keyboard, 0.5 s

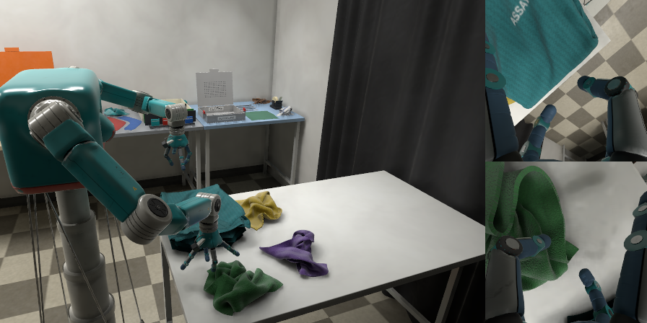R -84 772 961, 4 99 -10, -37 11 92, 51, tips 0 -32 123, 92 0 112, 0 32 123, -96 0 109. L -251 587 1375, 0 100 -1, -93 0 -36, 40, tips 0 27 123, 95 0 110, 0 -26 123, -94 0 111. Base. Camera 1615, 1 39 92, 100 -3 0

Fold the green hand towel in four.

R> d2 f20 x1 index 1 0 -1
